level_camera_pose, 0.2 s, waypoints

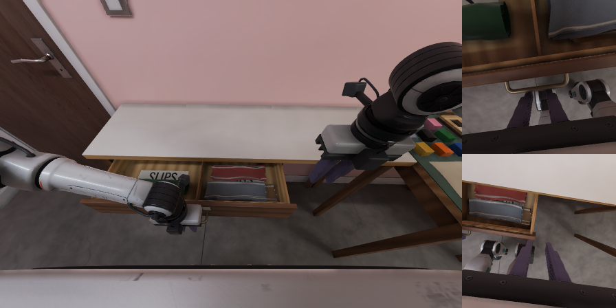R 232 346 195, 0 100 7, 100 0 -3, 30. L -146 581 127, 0 100 0, 100 0 -2, 30. Base. Head 0 52. Camera 1276, 0 79 62, 100 0 0
R558587299500600507600500497030 L463645282500600500600500498030 B500500500 E500500

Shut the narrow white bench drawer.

L463645286500600502600500497030
